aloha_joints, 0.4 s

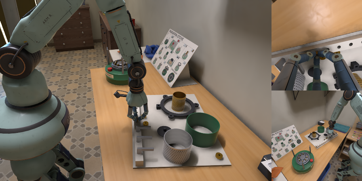R joints 9 37 120 2 18 -43, 405 -66 67, 0 0 -100, 85 53 0, 6, tips 0 -11 145, 10 6 146, -9 5 145. Torso joints 315. Base. Camera 228 -729 644, 21 82 -53, 97 -26 -1
[0.154, 0.652, 2.101, 0.037, 0.306, -0.751, 0.04, 0.000, -0.011, 0.145, 0.010, 0.006, 0.146, -0.009, 0.005, 0.145, 0.315, 0.000, 0.000, 0.000]

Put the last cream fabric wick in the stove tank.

[0.154, 0.596, 2.111, 0.032, 0.351, -0.746, 0.11, 0.000, 0.009, 0.133, -0.016, -0.009, 0.125, 0.016, -0.009, 0.125, 0.315, 0.000, 0.000, 0.000]
